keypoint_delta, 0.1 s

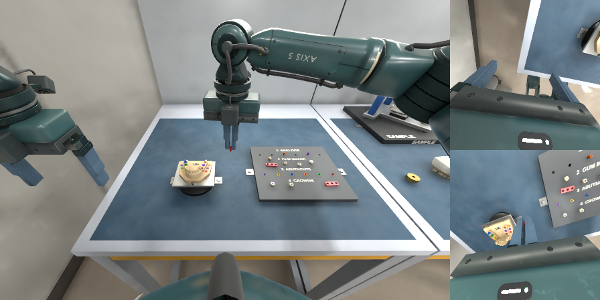R 14 254 328, 0 100 0, 99 0 -14, 4. L -276 228 197, 0 100 0, 100 0 0, 110. Base. Head 0 40. Camera 352, 0 64 77, 100 0 0

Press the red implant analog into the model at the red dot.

R455499478503500499494500501 L500500500 B500500500
